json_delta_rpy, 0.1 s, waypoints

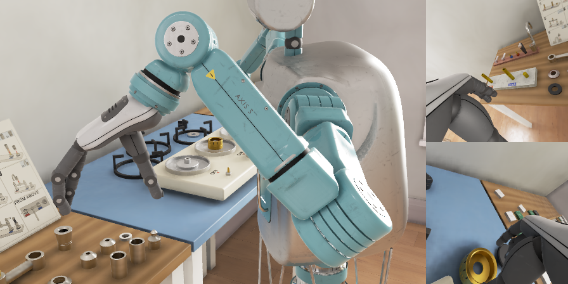R 177 -830 61, 0 1 -100, 4 -100 -1, 50, tips 15 2 125, 15 91 125, 6 44 74. L 389 488 341, 0 0 -100, -97 -25 0, 96, tips 15 12 123, 21 -106 124, 4 -106 125. Base. Camera 250 1107 628, 1 -95 -33, -100 0 -2

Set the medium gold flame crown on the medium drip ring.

{"right": {"position": {"x": -0.2, "y": -3.0, "z": -4.4}, "rotation": {"roll": -0.1, "pitch": -0.3, "yaw": 0.5}, "thumb": {"thumb_x": 0.1, "thumb_y": -0.8, "thumb_z": 0.0}, "index": {"index_x": 0.0, "index_y": 0.2, "index_z": 0.0}, "middle": {"middle_x": 0.0, "middle_y": 0.0, "middle_z": 0.1}}, "left": {"position": {"x": -0.2, "y": 0.2, "z": 0.3}, "rotation": {"roll": 0.4, "pitch": 0.2, "yaw": 0.0}}, "base": {"forward": 0.0, "left": 0.1, "turn_left": 0.0}}
